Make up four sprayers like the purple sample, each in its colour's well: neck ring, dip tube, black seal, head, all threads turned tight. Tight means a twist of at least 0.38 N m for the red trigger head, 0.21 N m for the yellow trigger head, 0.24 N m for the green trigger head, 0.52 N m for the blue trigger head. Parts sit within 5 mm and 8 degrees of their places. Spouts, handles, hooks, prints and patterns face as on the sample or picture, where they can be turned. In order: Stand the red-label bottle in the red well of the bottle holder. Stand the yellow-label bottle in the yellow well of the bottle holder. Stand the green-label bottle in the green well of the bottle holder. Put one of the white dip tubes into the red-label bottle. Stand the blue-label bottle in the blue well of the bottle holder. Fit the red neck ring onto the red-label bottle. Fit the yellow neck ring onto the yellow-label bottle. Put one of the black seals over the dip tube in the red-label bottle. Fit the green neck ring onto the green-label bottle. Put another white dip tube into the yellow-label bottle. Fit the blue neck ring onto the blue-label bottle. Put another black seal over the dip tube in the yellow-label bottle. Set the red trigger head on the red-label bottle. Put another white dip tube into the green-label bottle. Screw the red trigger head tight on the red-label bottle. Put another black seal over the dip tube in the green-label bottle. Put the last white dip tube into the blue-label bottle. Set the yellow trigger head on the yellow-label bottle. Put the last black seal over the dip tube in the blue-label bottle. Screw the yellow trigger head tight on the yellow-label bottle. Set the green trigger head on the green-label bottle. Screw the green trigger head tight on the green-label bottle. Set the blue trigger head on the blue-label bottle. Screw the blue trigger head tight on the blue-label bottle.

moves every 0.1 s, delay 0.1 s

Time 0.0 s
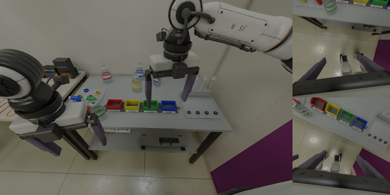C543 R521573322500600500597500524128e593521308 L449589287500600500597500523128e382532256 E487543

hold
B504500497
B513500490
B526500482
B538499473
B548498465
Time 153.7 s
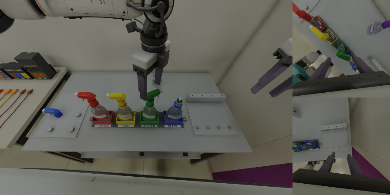C552 R607575313500600500597500474050e634521245 L506581322500600500549500587088e434507302 E503552

L500500500500448500500
L500500500500447500500
L500500500500447500500e504486494
L500500500500448500500
L500499500500448500500
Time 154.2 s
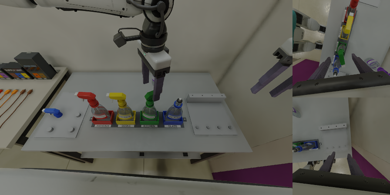C552 R607575313500600500597500474050e635521245 L506581322500600500452500588088e435501299 E503552

L500500500500448500500
L500500500500448500500
L500500500500448500500e507485491
L500500500500448500500
L500499500500447500500
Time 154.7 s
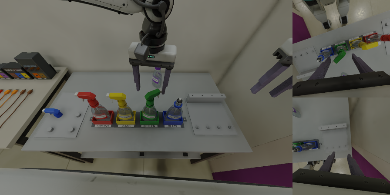C552 R607575313500600500597500474050e635521245 L506581322500600500400500507088e438494296 E503552

L500500500500447500500
L500500499500448500500
L500500499500448500500
L500501500500449500500
L500508500500460500500
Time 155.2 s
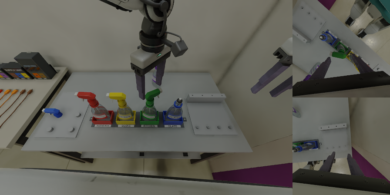C552 R607575314500600500597500474050e634521245 L506581321500600500441500420088e442487291 E503552

L500516500500473500460
L500518500500480500460
L500515500500482500460
L500508500500488500500
L500502500500496500460
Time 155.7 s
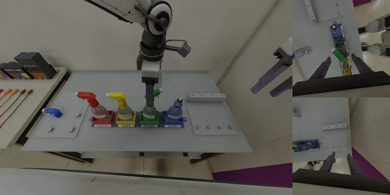C552 R607575313500600500597500474050e634521245 L506588322500600500492500400076e447485289 E503552

L500500500500500500460
L500500500500501500465
hold
hold
L500500500500516500500
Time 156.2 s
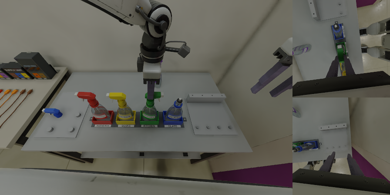C552 R607575313500600500597500474050e634521245 L506588321500600500495500400021e448485289 E503552

L500500500500532500500
L500501500500543500500
L500501500500549500500e491511509
L500501500500552500500
L500501500500553500500
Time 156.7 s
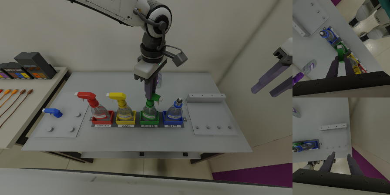C552 R607575313500600500597500474050e634521245 L506588321500600500439500421021e444489293 E503552

L500501500500552500500
L500501500500552500500
L500501500500553500500
L500501500500553500500
L500501500500552500500e495511505
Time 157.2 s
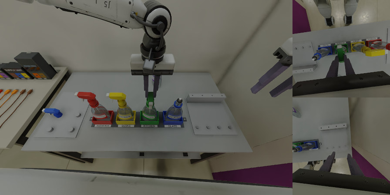C552 R607575313500600500597500474050e634521245 L506588321500600500400500510021e438497298 E503552

L499501501500552500500
L500501500500553500500
L500501500500553500500
L500501500500552500500
L500501501500552500500e497507503
